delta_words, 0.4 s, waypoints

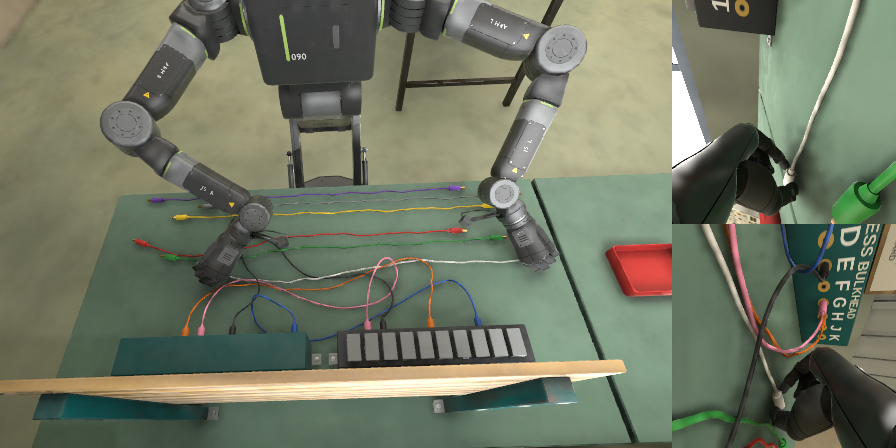R -346 796 326, -71 69 12, -18 -2 -98, 9, tips 15 29 124, 15 64 125, 6 43 74, -10 40 66, -21 39 59. L 484 796 350, 72 69 1, -3 2 100, 9, tips 15 -30 124, 15 -64 125, 7 -44 75, -10 -41 66, -21 -39 60. Base. Camera 809, -3 87 50, 100 3 0

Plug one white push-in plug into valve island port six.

R right 1 down 1 near 1 ccw 1 close 9t500507500i501495500m500500500r500500500l500500500 L right 1 down 2 close 9t500494500i500505500m499500500r500500499l500500500 B500500500
